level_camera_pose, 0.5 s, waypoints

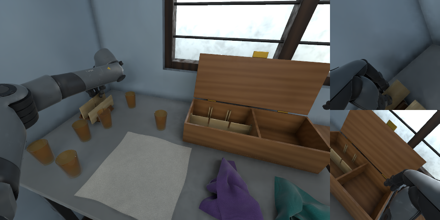R 447 212 274, 0 100 -1, 13 1 99, 96, tips 17 -13 122, 29 106 123, 6 107 125, -18 107 121. L -336 355 657, -4 100 1, 92 4 -39, 0, tips 17 -38 123, 24 -55 125, 6 -53 125, -13 -50 121. Base. Head 17 34. Camera 439, 0 56 83, 100 0 0
R612553318500600499513501599096t500500500i500500500m500500500r500500500 L416589414496600501592504461000t500500500i500500500m500500500r500500500 B500500500 E500500

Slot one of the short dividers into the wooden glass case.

L416570414495600501592505461000t503476489i499515493m500509496r500504498
